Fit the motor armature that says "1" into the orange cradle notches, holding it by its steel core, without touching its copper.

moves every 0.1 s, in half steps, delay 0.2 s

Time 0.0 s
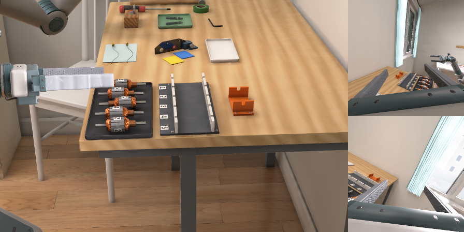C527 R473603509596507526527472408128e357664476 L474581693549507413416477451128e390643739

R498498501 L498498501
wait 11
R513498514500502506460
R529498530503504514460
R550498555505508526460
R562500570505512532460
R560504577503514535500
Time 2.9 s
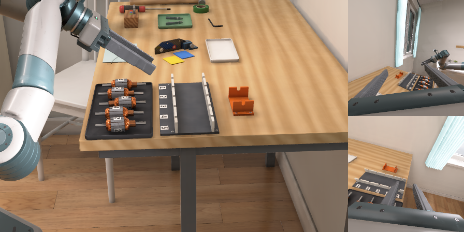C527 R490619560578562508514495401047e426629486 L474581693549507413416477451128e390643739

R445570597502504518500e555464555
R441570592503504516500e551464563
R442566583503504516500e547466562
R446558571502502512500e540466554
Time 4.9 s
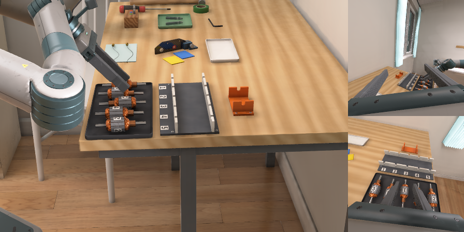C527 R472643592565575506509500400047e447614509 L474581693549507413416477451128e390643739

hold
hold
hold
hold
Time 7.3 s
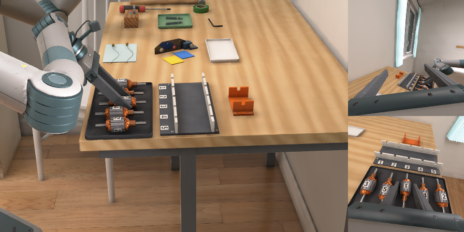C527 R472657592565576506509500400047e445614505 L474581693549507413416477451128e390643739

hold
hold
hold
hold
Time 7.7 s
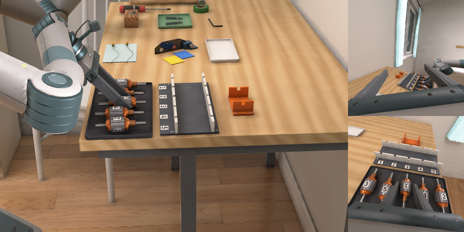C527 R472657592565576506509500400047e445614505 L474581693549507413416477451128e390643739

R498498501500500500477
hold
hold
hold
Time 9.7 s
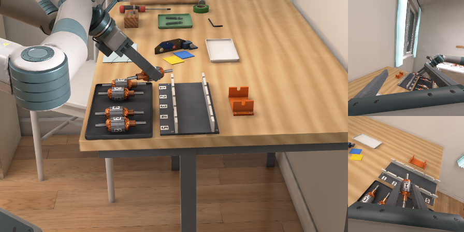C527 R490638594563574522538495408034e443597495 L474581693549507413416477451128e390643739

R570496508495454491500
R568498508495454491500e491492486
R566498509495454491500e499490496
R566498509495456491500e503492503
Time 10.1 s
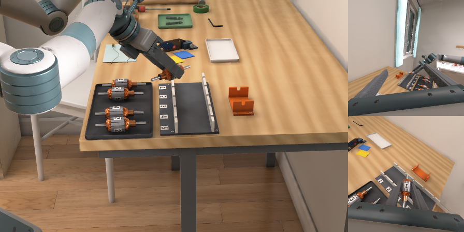C527 R505637596557573538564489424034e440597490 L474581693549507413416477451128e390643739

R566498507494456489500e512492515
R566496509494456489500
R566498507495456491500
R566496507495456491500
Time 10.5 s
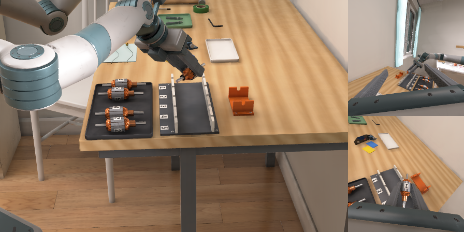C527 R517638598549572550581483444034e440595490 L474581693549507413416477451128e390643739

R566500507495456491500
R566506507495456491500
R566510507493456492500
R566516507492454490500
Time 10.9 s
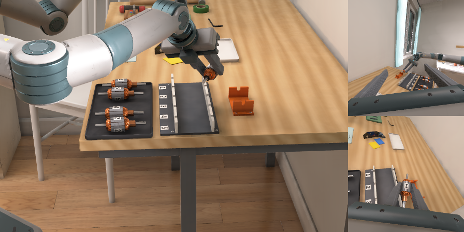C527 R527638599538572558592479466034e444595496 L474581693549507413416477451128e390643739

R566524507494456489500
R557538506495462491500
R544546504497472492500
R526546502
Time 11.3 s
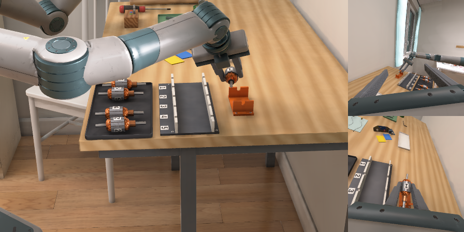C527 R541642600523572565596474496034e451598510 L474581693549507413416477451128e390643739

R510538499499494496500
R503522497
R497508499
hold
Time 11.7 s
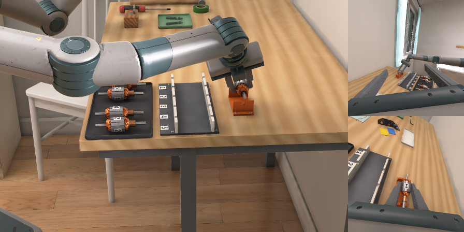C527 R545650601518573566596471505034e454602522 L474581693549507413416477451128e390643739

hold
hold
R497496499
hold
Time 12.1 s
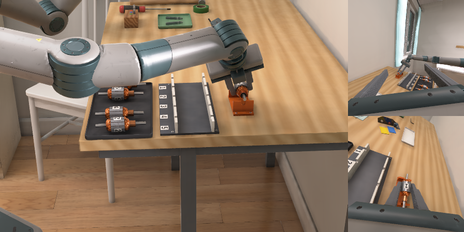C527 R545651601518573566596471505034e454603522 L474581693549507413416477451128e390643739

hold
R496494499
hold
hold
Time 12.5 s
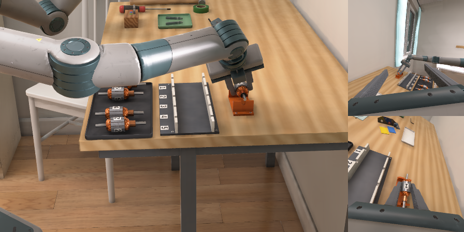C527 R545651601518573566596471505034e454603522 L474581693549507413416477451128e390643739

hold
hold
hold
hold
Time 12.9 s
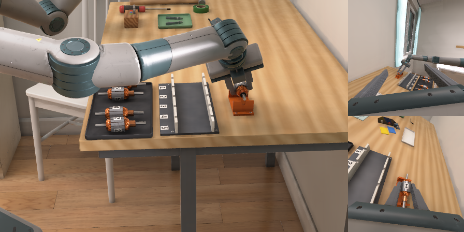C527 R545651601518573566596471505034e454603522 L474581693549507413416477451128e390643739

hold
hold
hold
hold
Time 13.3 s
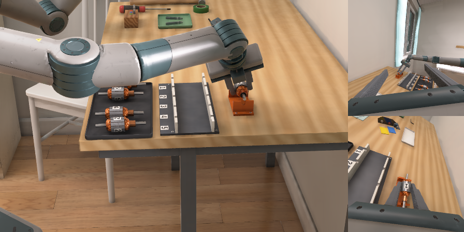C527 R545651601518573566596471505034e454603522 L474581693549507413416477451128e390643739

hold
hold
hold
hold
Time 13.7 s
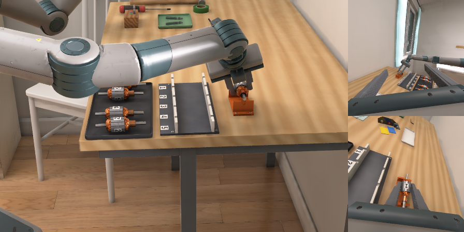C527 R545651601518573566596471505034e454603522 L474581693549507413416477451128e390643739

hold
R497498499
R496502499
R496506499
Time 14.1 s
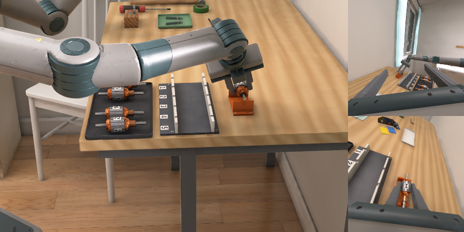C527 R545651601518573566596471505034e454603522 L474581693549507413416477451128e390643739

R496506499
R497508499
R497508499
R496508501
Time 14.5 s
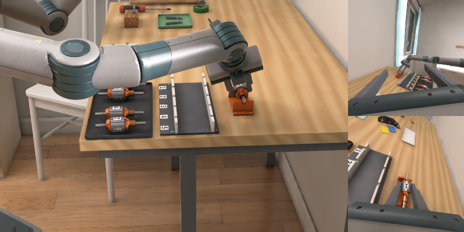C527 R545652601518573566596471505034e454603522 L474581693549507413416477451128e390643739

R496508499
R496506499
R497506499
R497506499
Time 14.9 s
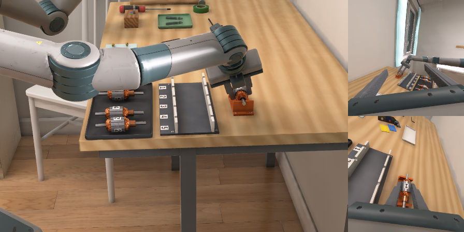C527 R545654601518573566596471505034e454605522 L474581693549507413416477451128e390643739

hold
R497500499
hold
hold
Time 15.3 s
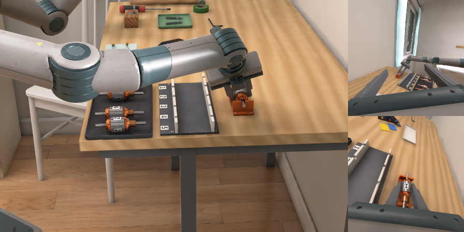C527 R545655601518573566596471505034e454605522 L474581693549507413416477451128e390643739

hold
hold
hold
R497500499500500500510
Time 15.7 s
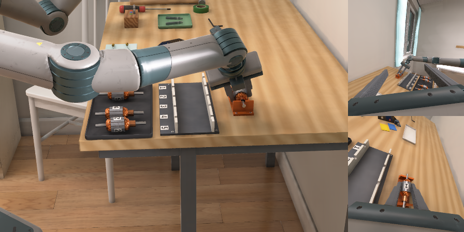C527 R545655601519573566596471505034e454605522 L474581693549507413416477451128e390643739

hold
hold
hold
hold
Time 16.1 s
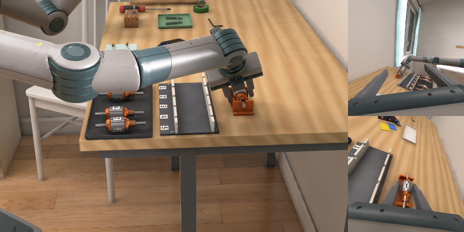C527 R545656601518573566596471505044e454606522 L474581693549507413416477451128e390643739

R495492498
R492482496
R485460488
R480436479
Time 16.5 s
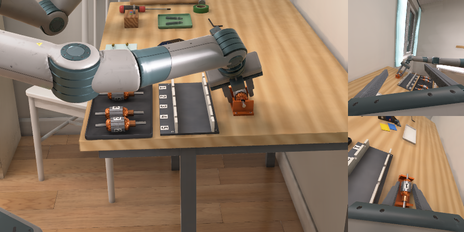C527 R545655601518573566596471505044e454606522 L474581693549507413416477451128e390643739

R473412465
R469394452
R469398445
R475410447501498502500
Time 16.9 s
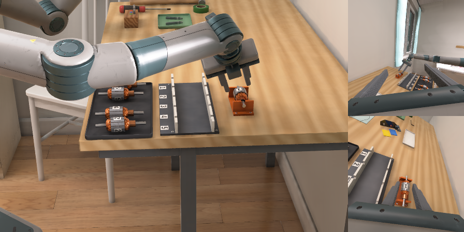C527 R542644597519573566595471505044e453601516 L474581693549507413416477451128e390643739

R481436456
R487454468
R491474480
hold
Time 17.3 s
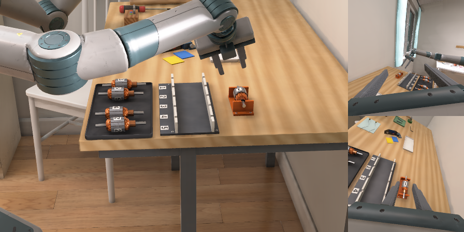C527 R538630588518573566596471505044e450594507 L474581693549507413416477451128e390643739

hold
hold
R497498499
hold
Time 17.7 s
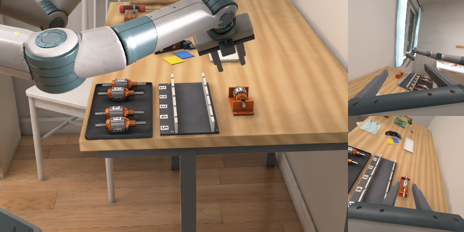C527 R537628587518573566596471506044e449593505 L474581693549507413416477451128e390643739

hold
hold
hold
hold
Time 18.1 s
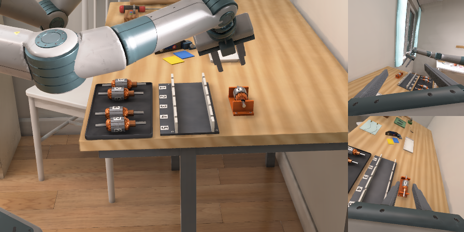C527 R537628587518573566596471506044e449593505 L474581693549507413416477451128e390643739

hold
hold
hold
hold
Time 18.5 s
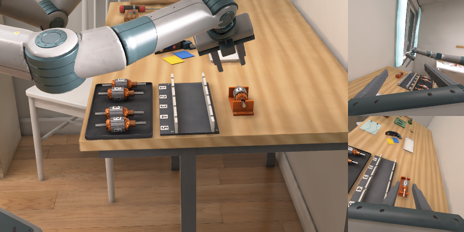C527 R537628587518573566596472506044e449593505 L474581693549507413416477451128e390643739

hold
hold
hold
hold
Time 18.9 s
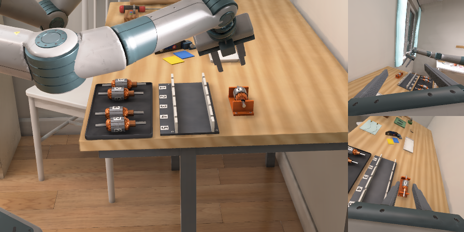C527 R537628587518573566596472506044e449593505 L474581693549507413416477451128e390643739

hold
hold
hold
hold
